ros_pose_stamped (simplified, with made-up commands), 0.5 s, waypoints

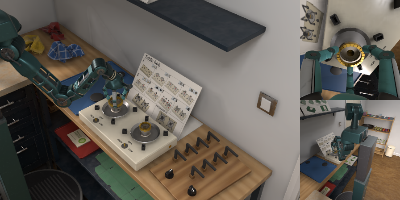R 441 -272 132, 0 0 -100, -98 17 0, 70, tips 0 -41 152, 38 22 152, -38 22 152. Base. Camera -404 -1516 1343, 51 59 -63, 76 -66 0
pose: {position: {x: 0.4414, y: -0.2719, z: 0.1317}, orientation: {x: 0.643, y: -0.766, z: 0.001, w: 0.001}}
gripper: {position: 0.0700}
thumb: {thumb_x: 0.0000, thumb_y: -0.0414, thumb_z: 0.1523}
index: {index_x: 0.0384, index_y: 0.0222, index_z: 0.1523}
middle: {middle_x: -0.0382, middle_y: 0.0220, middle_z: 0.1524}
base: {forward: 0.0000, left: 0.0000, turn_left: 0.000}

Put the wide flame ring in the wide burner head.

pose: {position: {x: 0.4404, y: -0.2720, z: 0.1209}, orientation: {x: 0.643, y: -0.766, z: 0.002, w: -0.001}}
gripper: {position: 0.0552}
thumb: {thumb_x: 0.0000, thumb_y: -0.0404, thumb_z: 0.1533}
index: {index_x: 0.0305, index_y: 0.0202, index_z: 0.1522}
middle: {middle_x: -0.0311, middle_y: 0.0200, middle_z: 0.1522}
base: {forward: 0.0001, left: 0.0000, turn_left: 0.000}
